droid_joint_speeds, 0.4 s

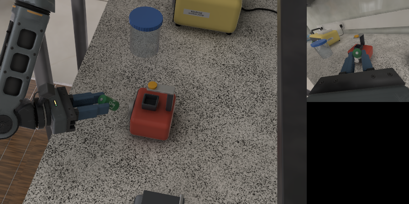R joints -98 110 131 118 -42 -112 33, 420 561 127, -54 83 -16, 84 55 0, 25. Torso joints 321. Camera 1038 749 902, -64 -7 -76, -18 98 6

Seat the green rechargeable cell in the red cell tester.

[-0.17, 0.02, 0.03, -0.22, 0.17, 0.28, 0.20, 1.00, 0.001]
